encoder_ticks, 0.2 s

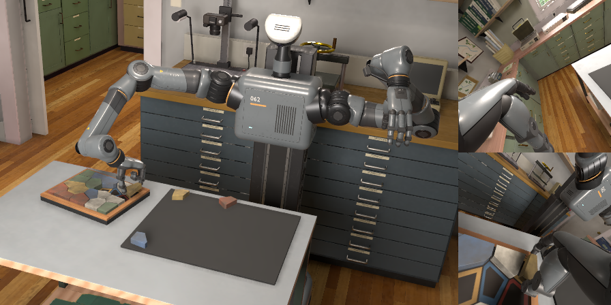R joints 77 85 -107 76 -46 97 25, 423 -400 56, -6 8 -99, -84 54 10, 36, tips 17 10 124, 27 80 125, 6 45 63, -14 43 57. L joints -14 84 64 134 91 -108 48, 371 401 384, 0 0 -100, -96 -29 0, 96, tips 17 13 122, 29 -106 123, 6 -107 125, -18 -107 121. Torso joints 605. Base. Camera 1947 373 990, -87 -25 -42, -30 95 6
2921,3016,833,2908,1525,3151,2335,36,17,10,124,27,80,125,6,45,63,-14,43,57,1892,3001,2776,3570,3086,821,2599,96,17,13,122,29,-106,123,6,-107,125,-18,-107,121,605,0,0,2048

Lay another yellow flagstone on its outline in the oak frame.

2933,3010,803,2904,1534,3139,2324,21,18,19,124,26,73,124,6,45,63,-13,42,57,1891,2998,2776,3573,3084,822,2599,96,17,13,122,29,-106,123,6,-107,125,-18,-107,121,607,0,0,2048
